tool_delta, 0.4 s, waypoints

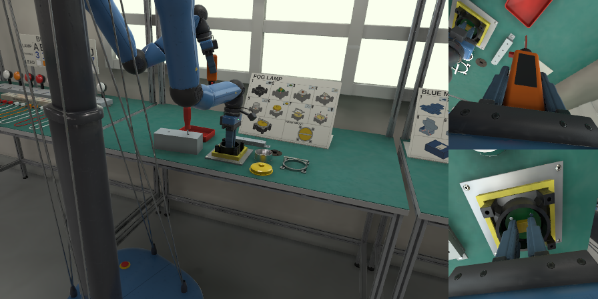R 40 521 1257, -4 100 -9, -36 -10 -93, 17. L -42 257 1459, 27 96 4, -11 -1 99, 46. Base. Camera 567, 1 40 92, 100 -3 0

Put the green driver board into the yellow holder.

R499498502501500500483 L500499499500500500490 B500500500
